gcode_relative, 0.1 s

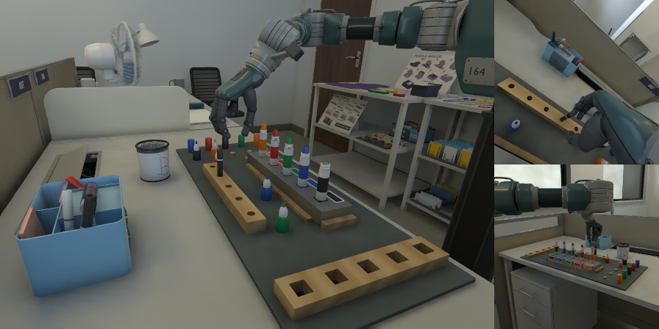R 610 -196 135, 0 0 -100, 100 0 0, 29, tips 15 25 124, 24 69 125, 6 69 125, -10 40 66, -21 39 59. Base. Camera 840 393 304, -38 -85 -36, -92 40 3

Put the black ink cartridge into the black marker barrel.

G91 G1 X9.1 Y0.4 Z-3.8 A0.0 B0.0 C0.0 S29.4
